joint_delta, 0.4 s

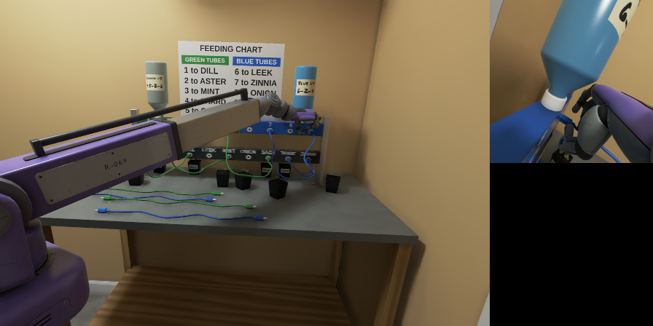R joints 17 100 303 -43 -44 62, 940 -359 240, 48 -28 -83, 40 -77 49, 9, tips 17 28 104, 18 68 105, 6 36 87, -9 31 78, -18 32 70. Torso joints 570. Base. Camera -117 -544 402, 88 39 -28, 42 -91 3

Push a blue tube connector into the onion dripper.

R498512477472449540500t500501500i500500500m500500500r500500499l500501501
